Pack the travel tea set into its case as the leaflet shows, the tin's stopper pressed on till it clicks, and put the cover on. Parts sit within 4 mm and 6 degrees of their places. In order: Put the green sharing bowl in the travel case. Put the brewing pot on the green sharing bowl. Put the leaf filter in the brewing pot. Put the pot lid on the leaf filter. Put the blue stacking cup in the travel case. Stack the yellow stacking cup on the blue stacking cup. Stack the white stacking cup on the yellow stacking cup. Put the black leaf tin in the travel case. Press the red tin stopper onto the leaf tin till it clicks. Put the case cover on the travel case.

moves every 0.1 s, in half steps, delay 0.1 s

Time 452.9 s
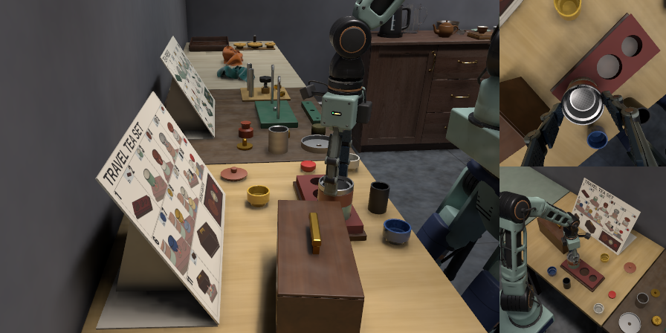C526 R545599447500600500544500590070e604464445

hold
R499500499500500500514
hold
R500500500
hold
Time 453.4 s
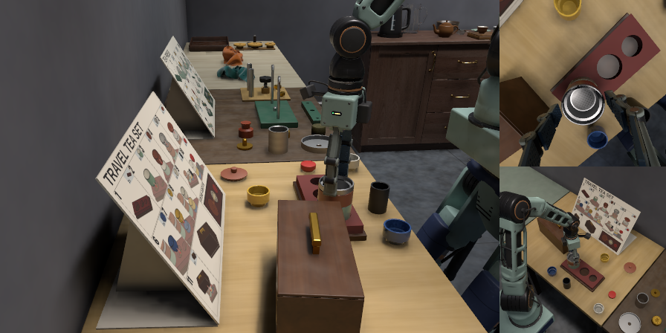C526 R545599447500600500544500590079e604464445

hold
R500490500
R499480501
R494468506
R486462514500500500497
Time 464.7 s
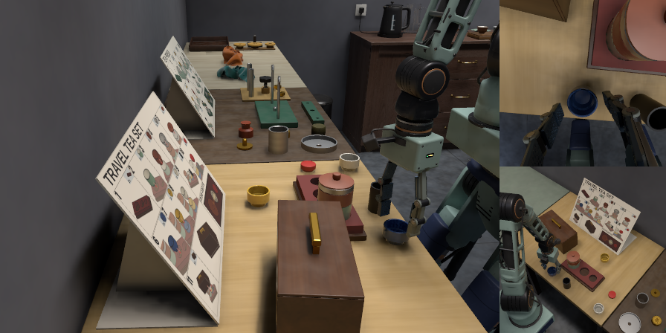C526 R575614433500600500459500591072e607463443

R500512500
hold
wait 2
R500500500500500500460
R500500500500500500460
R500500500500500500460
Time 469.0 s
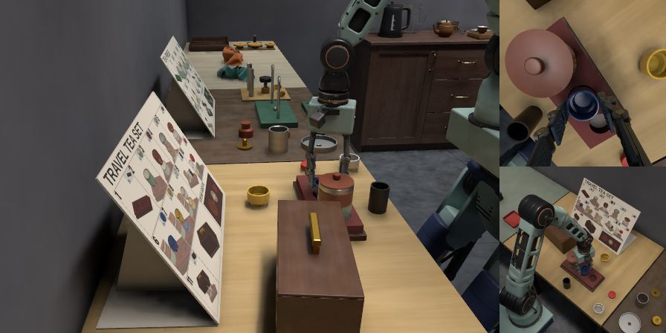C526 R544610467500600500404500528052e592467460

R500508500
R500508500
hold
R500502500
hold
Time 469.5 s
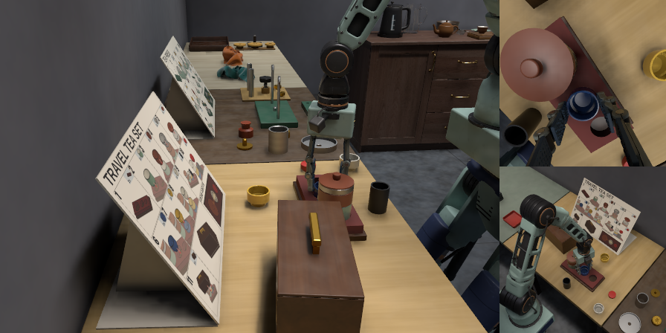C526 R544612467500600500404500528052e591468460

hold
R501506501
R501510501500500500514
R499508501
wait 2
R500498500
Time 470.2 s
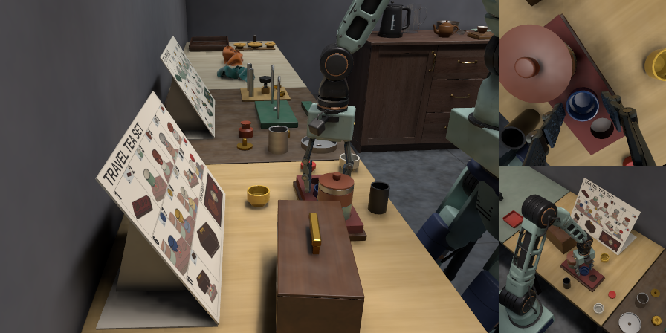C526 R544614467500600500404500528067e589469460

R500490500
R500482500
R499470501
R493464504
R472466511
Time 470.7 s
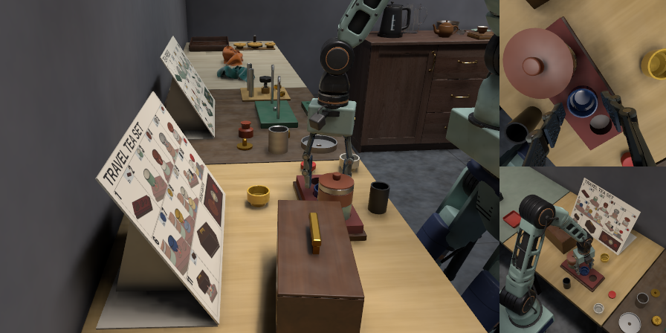C526 R544610467500600500404500528067e592467461

R451476518499498499504
R426482520
R411486516500500500504
R405494507
R404504503
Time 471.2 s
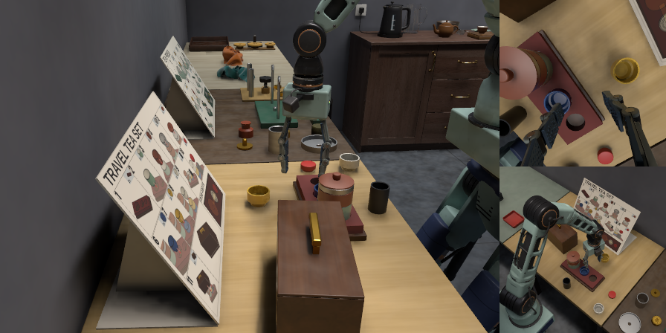C526 R529603471500600499404500527072e588469463

R415512500e448546490
R426516500
R449522497
R469526500
R483524500
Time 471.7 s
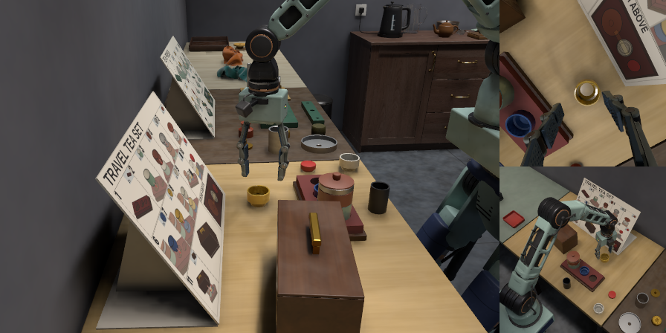C526 R508606472501600500404501527072e575481461

R494516500
R500508500
R501502499500502500500
hold
R500500500
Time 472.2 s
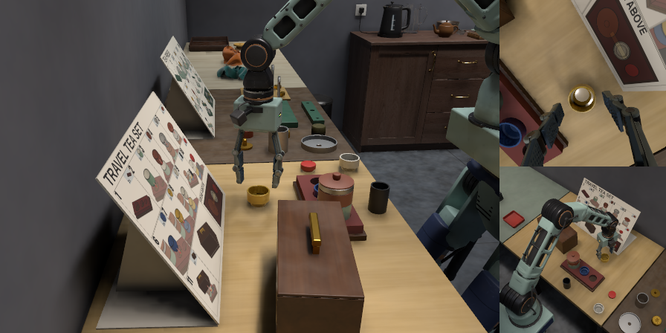C526 R505610472500600500404500528072e572484461

hold
R501512501
R500524500
R500534500
R500534500
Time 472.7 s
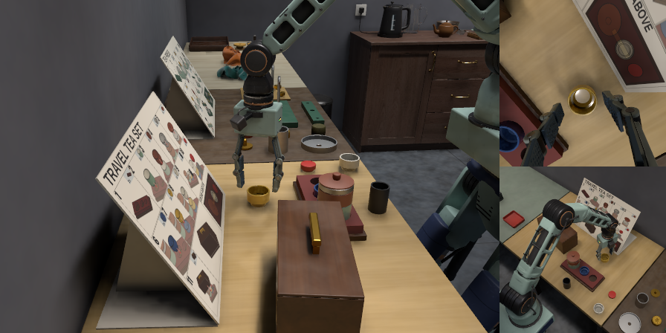C526 R505613472500600500404500528072e571485461

R500526500
R500516500
hold
hold
R500500500500500500460
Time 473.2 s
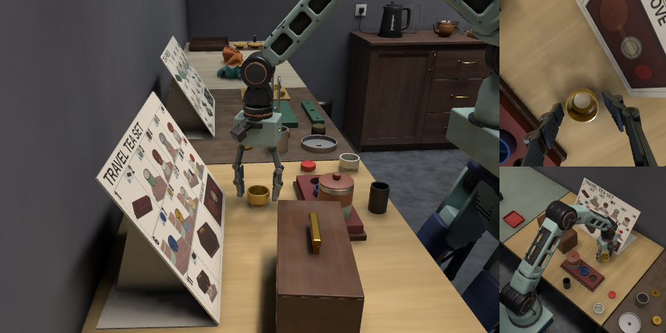C526 R505618472500600500404500528072e569489462

R500500500500500500460
R500500500500500500460
R500498500500500500460
R500500500500500500460
R500500500500500500490
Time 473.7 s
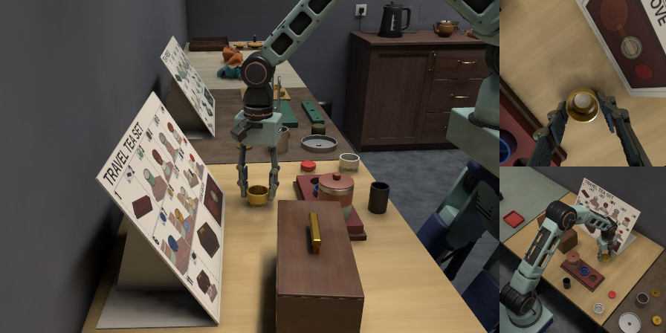C526 R506618472500600500404500528052e569489462

R500498500500500500490
R500490500500500500490
R503482500
R511468500
R523454500
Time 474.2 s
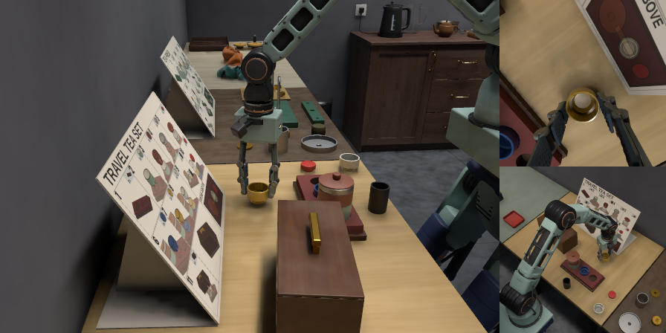C526 R506616472500600500404500528052e570487462

R544444499
R564442499
R578448499501498499500
R588454497
R591466494e569450496
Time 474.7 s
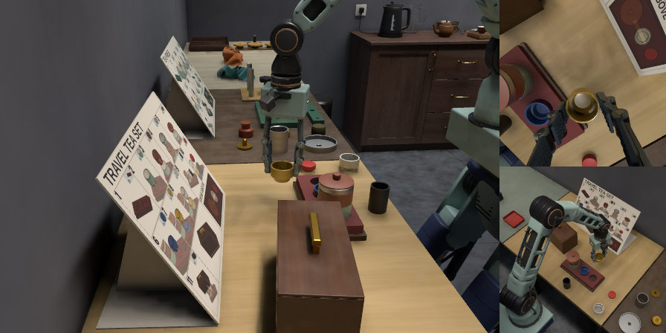C526 R519602471499600500404499528052e584473462

R586478493e564460496
R578496487e548470497
R562510483
R540522486
R521528490
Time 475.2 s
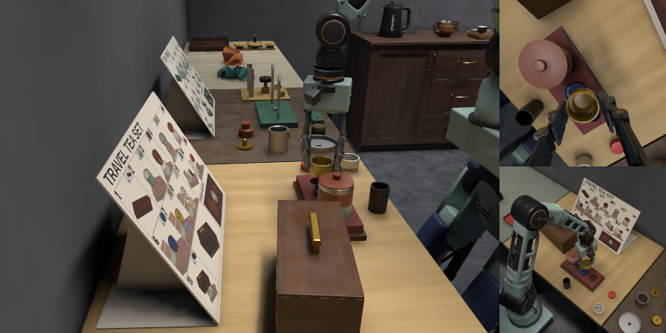C526 R541598468500600500404500527052e599462462

R508524494
R501516499
R501508501
R500502500499502501500
R500500500
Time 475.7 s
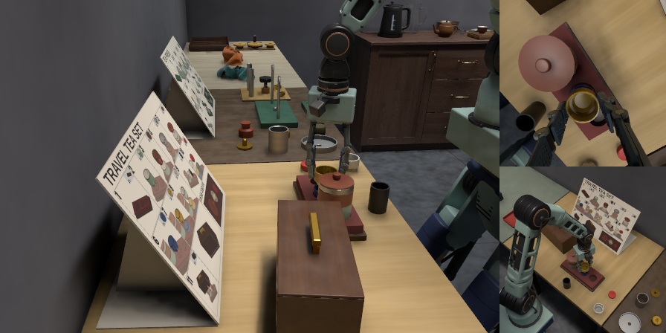C526 R544604467500600500404500527052e596464461

R500500500500500500500
hold
R500504500
R501510501
R501516501
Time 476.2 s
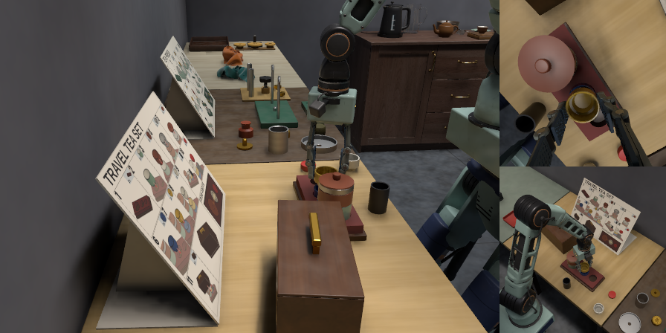C526 R544605467500600500404500528052e596464461

R501520501
R501520501
R500516500
hold
hold
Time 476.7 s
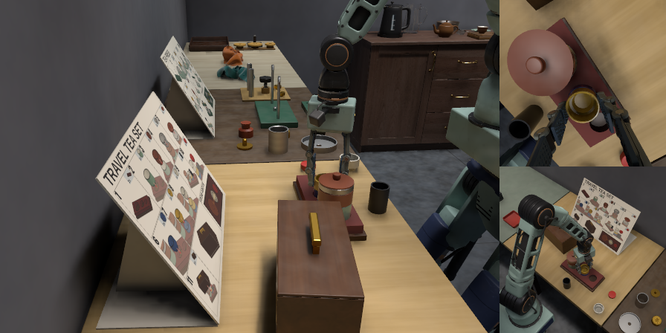C526 R544609467500600500404500528052e593466461

hold
R500502500500500500515
hold
R500500500
hold
R500498500
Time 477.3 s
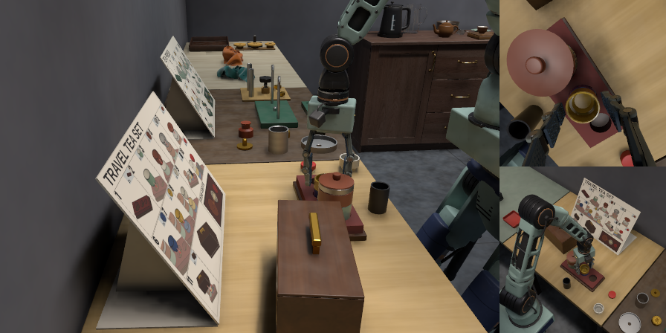C526 R544609467500600500404500528067e592466461

R500490500
R500478500
R501464501
R503456508
R514462528
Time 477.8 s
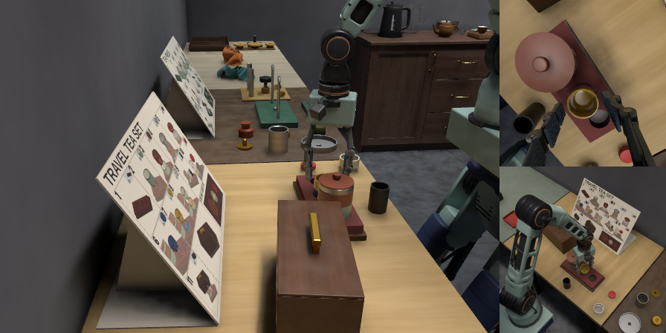C526 R544605467500600500404500528067e596464461

R524474552500500500503
R534486574
R544492589500500500503
R548498596
R548506596
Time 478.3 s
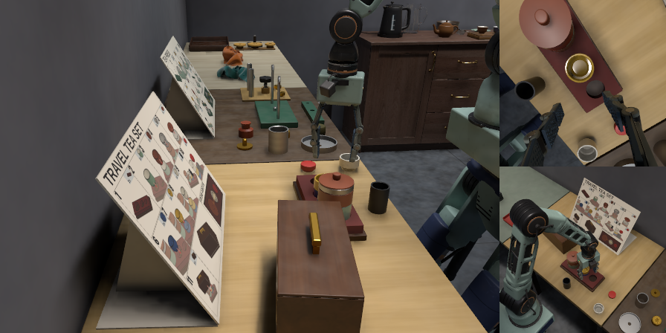C526 R552598483499600499404500528072e605459469

R547512598e500502531
R547518598
R544524589
R540528579
R528532557
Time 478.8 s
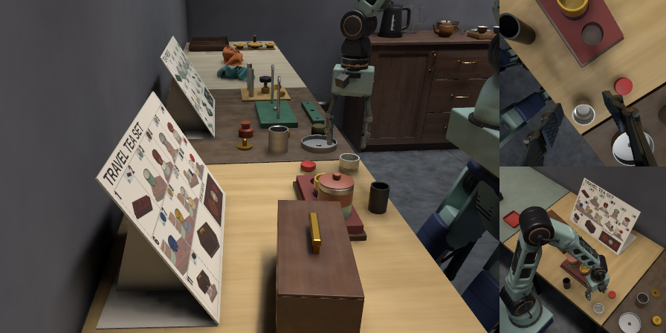C526 R565602509499600499404500528072e605459480

R518534538
R510528518
R501518504
R500510500
R500504500
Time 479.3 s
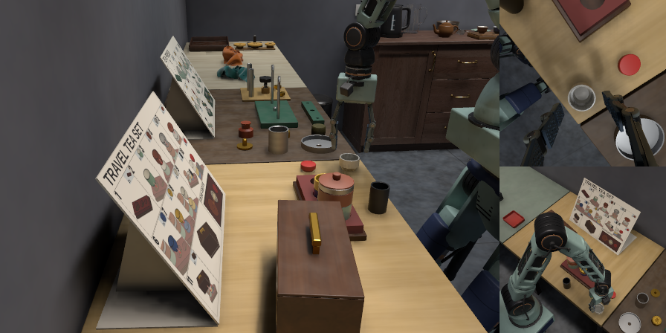C526 R569609518500600499404500528072e600463488

hold
hold
R500512497
R499524496
R500532497
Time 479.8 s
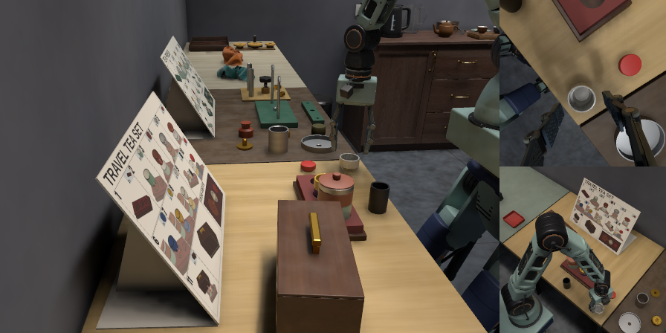C526 R569610518500600500404500528072e599464488

R501534499
R501528499
R499516499
hold
hold
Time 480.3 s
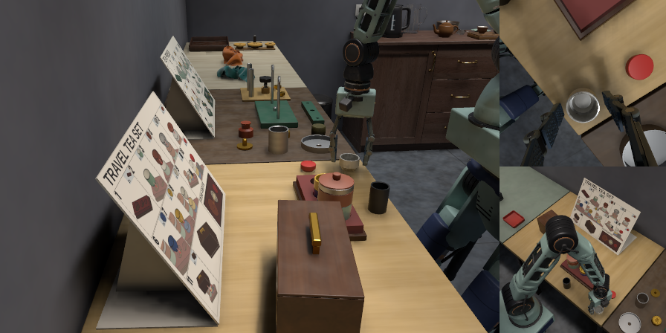C526 R569618518500600500404500528072e593468492

R500500500500500500460
R500500500500500500460
R500500500500500500460
R501500499500500500460
R500500500500500500490
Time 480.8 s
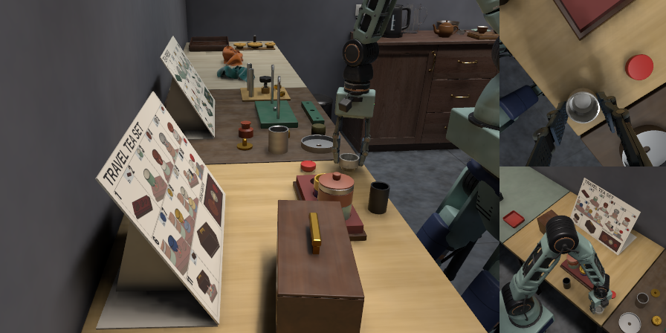C526 R569618518500600500404500528053e593468492

R500500500500500500490
R500498500500500500490
R500490500
R500480497
R494464489
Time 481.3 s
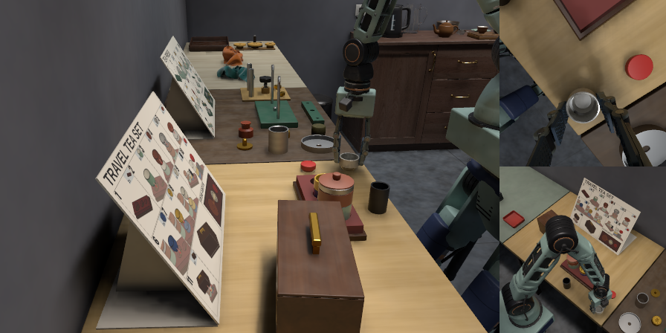C526 R569618517500600500404500528052e594467492

R486450475
R475442452
R467440434
R460444421
R456450417
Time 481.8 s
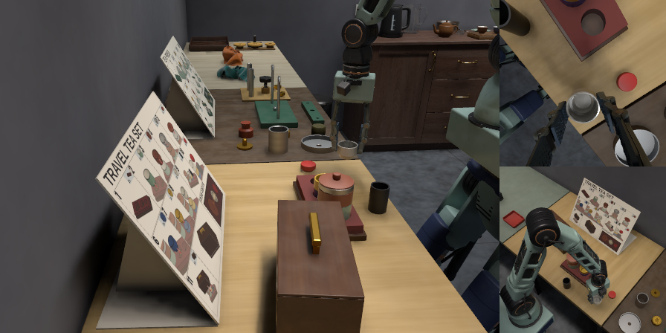C526 R565604508500600500404500528052e603460480

R455458412
R455464410
R455470410
R455476410e497502466
R460492421e486508466
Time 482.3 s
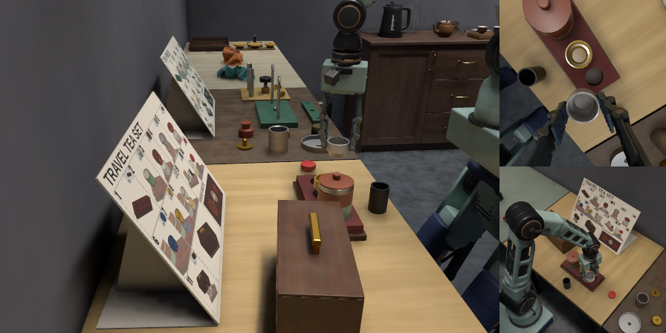C526 R552593483500600500404500528052e609457469

R466506432
R476520453
R486528472
R494526489
R497518497
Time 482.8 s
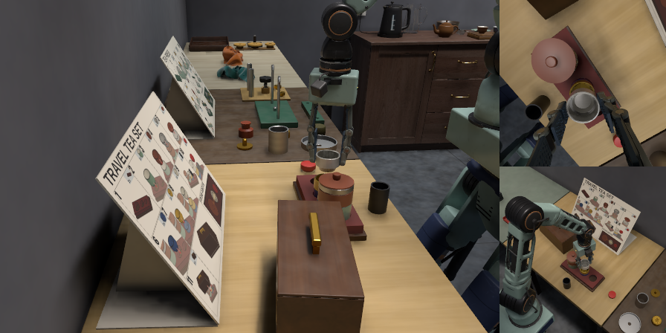C526 R544595468500600500404500528052e603460462

R500510500
hold
hold
R501504501
R503510500
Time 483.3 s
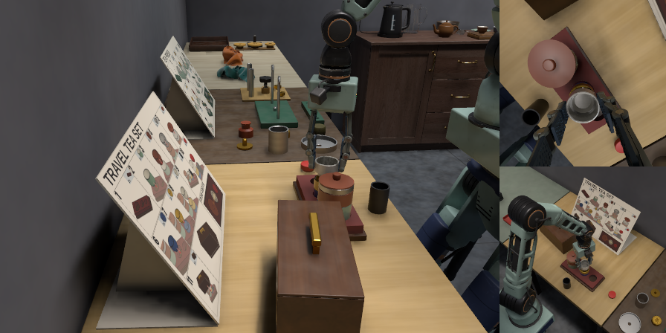C526 R544598467500600500404500528052e601461461

R503516500
R501520501
R500520500
R500514500
hold
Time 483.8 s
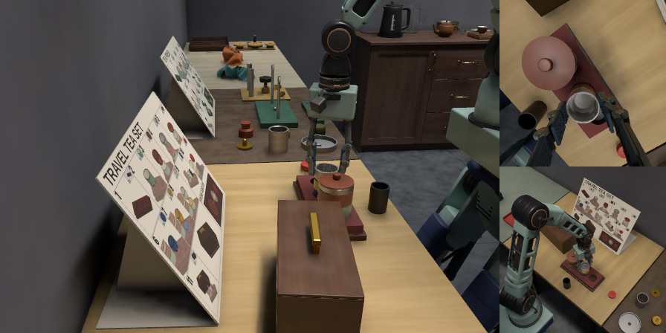C526 R544602467500600500404500528052e598463461

R500502500
hold
hold
R500502500500500500515
hold
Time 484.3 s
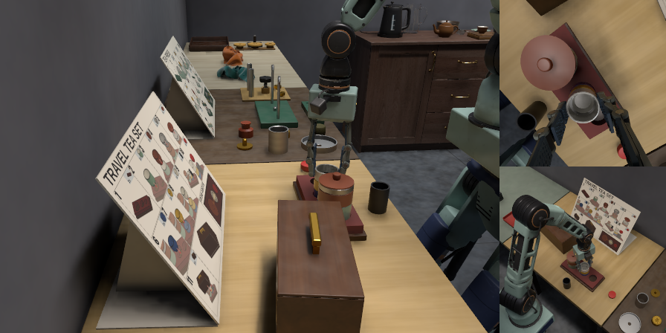C526 R544603467500600500404500528052e597463461

hold
hold
hold
hold
R499494499
R500484500
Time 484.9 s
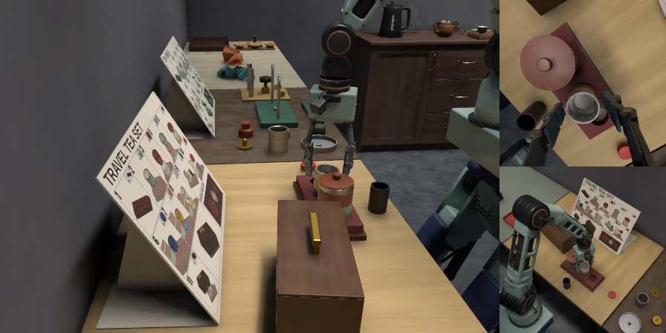C526 R544603467500600500404500528067e597463461

R500472500
R503460500
R516458499503502500497
R540464494506506497497
R565476489510510496493
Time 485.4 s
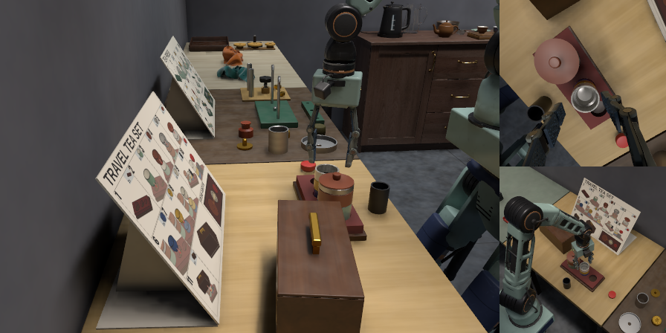C526 R547594467500600501404500529064e605460462

R586488487514514494500
R593506486514516494500
R585524486514516494500
R568538489513512493500
R544542493507508493500
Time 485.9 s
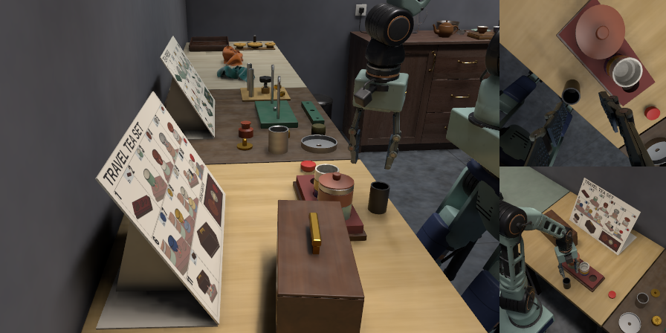C526 R567594464504599512409499541060e618455460

R524536496503504497500
R510526499501502499500
R503516500
hold
hold
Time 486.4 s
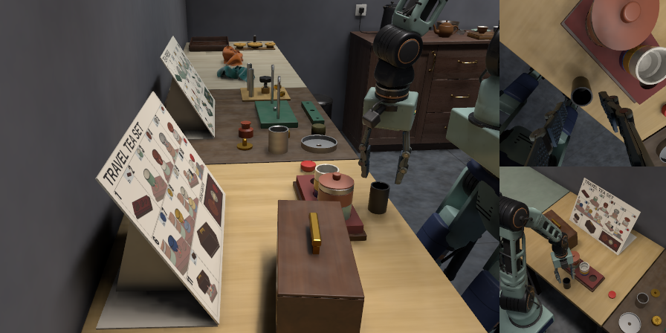C526 R574603462508598516410500544060e612458455

hold
hold
R500514500
R499528499
R500538497
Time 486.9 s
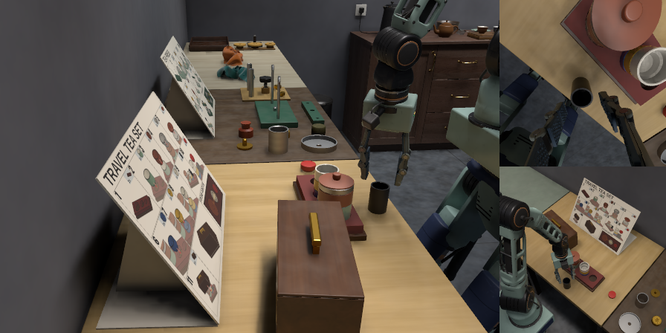C526 R574605463508598516410500544060e611458455

R501540499
R500530500
R500518500
hold
hold
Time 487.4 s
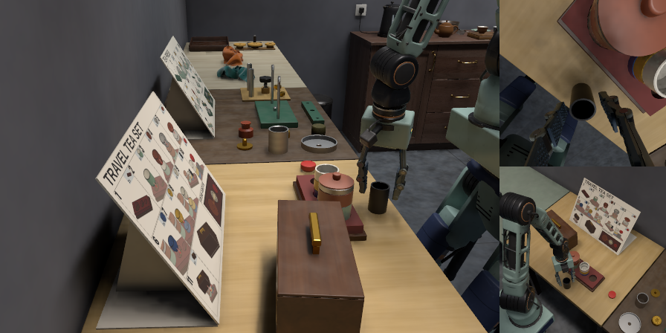C526 R574613462508598516410500544060e603463450

hold
R500500500500500500460
R500500500500500500460
R500500500500500500460
R500500500500500500460
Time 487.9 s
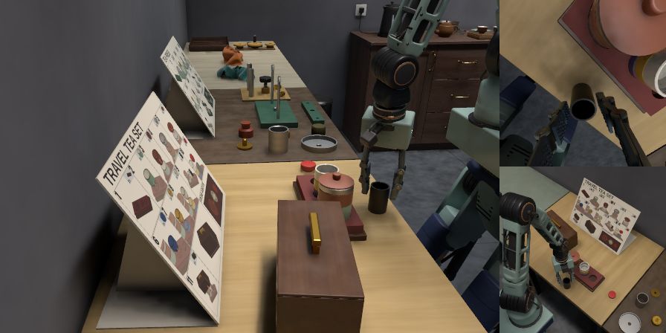C526 R574612462508598516410500544044e603463450

R500500500500500500460
hold
hold
hold
R500494500
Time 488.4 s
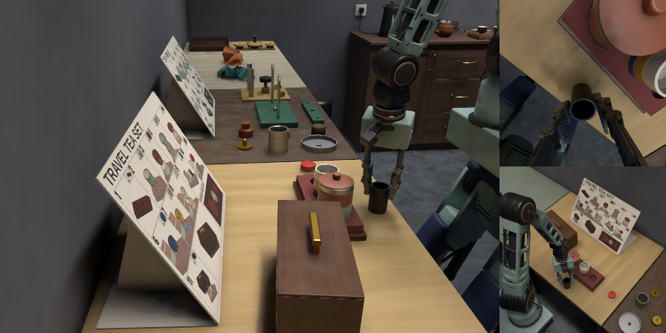C526 R574612462508598516410500544040e603463450

R500486500
R497468506500498500500
R489450514500494500500
R479436530501488499500
R466432548504480499500
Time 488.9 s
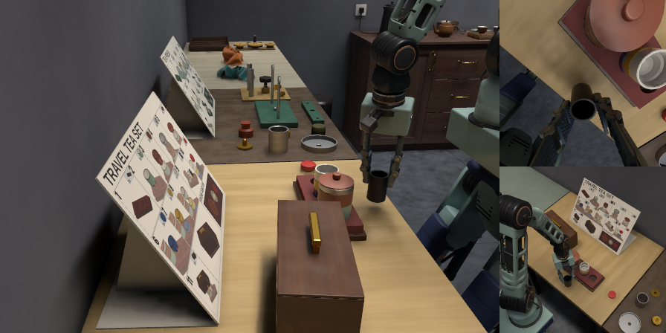C526 R572604464507599516409500541040e609459454

R452442565504474499500
R441460576504468499500e500498517
R434480572506466500500
R425492558504464501500
R425506535501466501500
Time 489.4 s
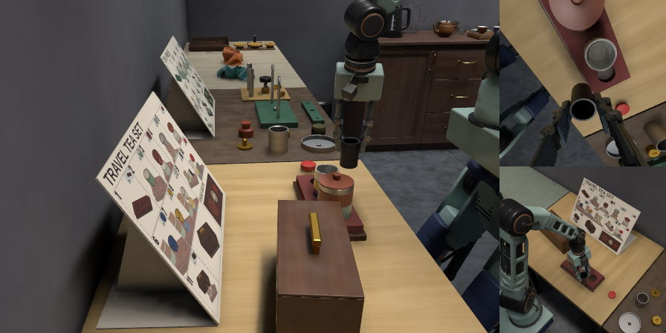C526 R557592482503598520401500515040e613457462

R429520506497470500500
R445530487496478501500
R467540484496488501500
R487538490497494503500
R497528494
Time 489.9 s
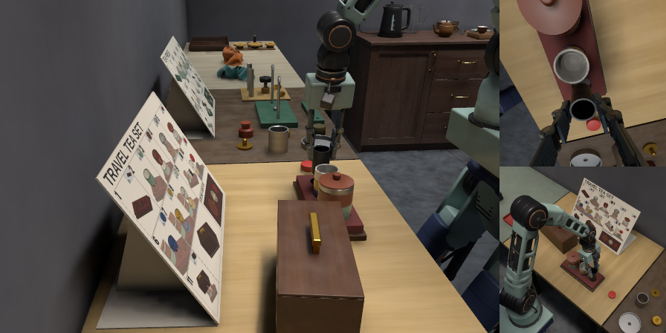C526 R543600483500598518400501494040e599462461

R500514497
hold
hold
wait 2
R501502501
R503502500
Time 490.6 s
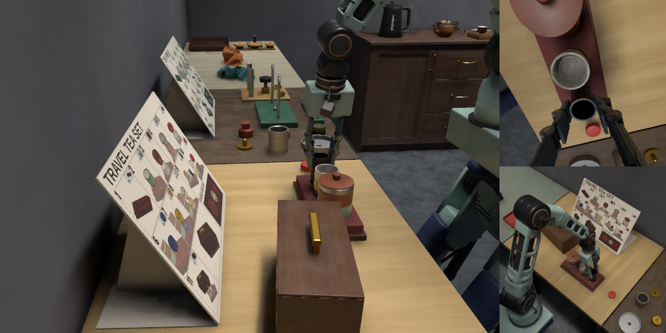C526 R543603482499598517400500494040e597464461

R503506500
R500508500
R500510500
R500508500
R500504500
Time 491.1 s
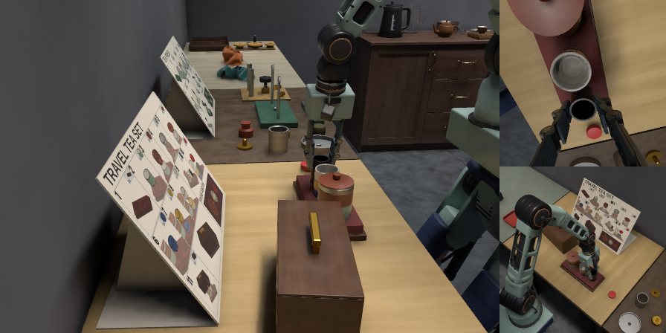C526 R543605482499598517400500494040e595465461

hold
hold
R500510500
R500520500
R500520500
R500514500500500500515
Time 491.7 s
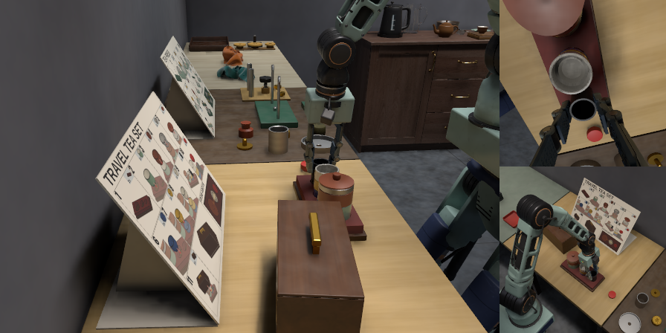C526 R543607482499598517400500494040e593466460

R500508500
hold
hold
R500498500
R500490500
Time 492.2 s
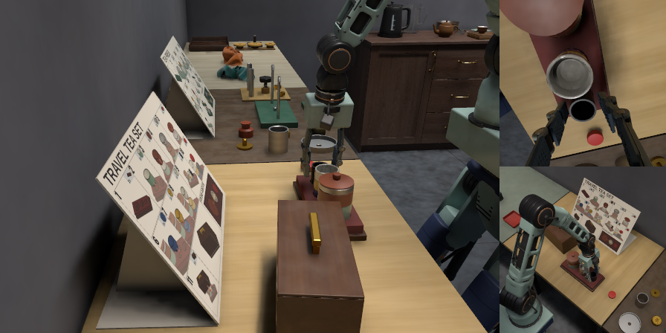C526 R543609482499598517400500494055e591467460

R500480500
R501466501
R500458503
R499462516497502500500
R497476531494504500503
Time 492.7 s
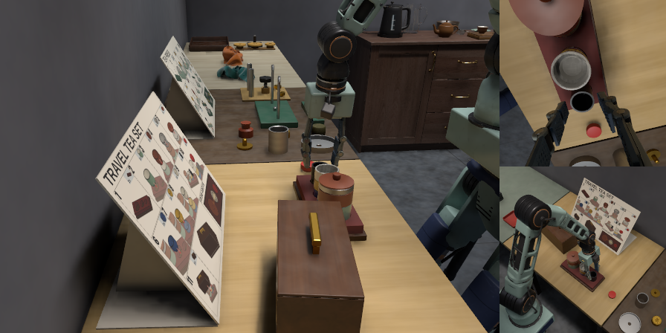C526 R543602483499598517400500494055e597464461

R496492558492508500500
R496504578490512499504
R494518588487512499500
R493530592486512500500e463524562
R494538588487512501500
